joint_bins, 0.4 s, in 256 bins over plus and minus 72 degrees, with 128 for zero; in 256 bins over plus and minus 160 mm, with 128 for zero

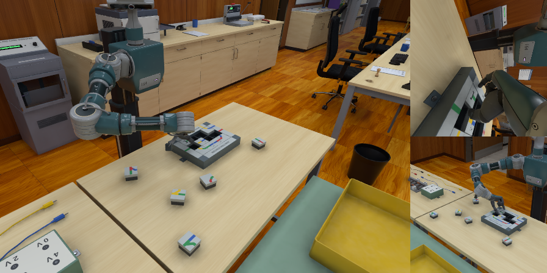R joints 71 50 -81 100 128 -85 -143, 409 -68 905, 4 62 -79, -100 8 0, 39, tips 14 10 124, 15 84 125, 6 44 68, -10 40 59, -22 41 54. Torso joints 663. Base. Camera 1042 -793 1515, -50 69 -53, 79 61 4

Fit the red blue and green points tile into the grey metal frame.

130 130 129 130 129 127 131 105 129 128 128 128 127 128 128 128 132 128 129 130 128 127 131 128 128 128 128
